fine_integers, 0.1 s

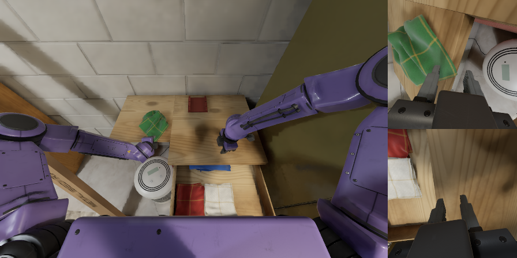R 423 -144 945, 9 6 -99, 99 14 9, 30. L 512 242 859, 69 5 -72, -72 -6 -69, 46. Base. Head 0 54. Camera 123 1 1530, 58 0 -81, 0 -100 0
42274,-14412,94535,20316,23541,1580,2965,51189,24208,85923,-18374,16930,-6807,4614,0,0,0,-13,9487

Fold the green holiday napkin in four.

42270,-14404,94530,20316,23539,1587,2965,52730,24336,85708,-18349,16940,-6821,4614,-3,-5,0,-13,9461
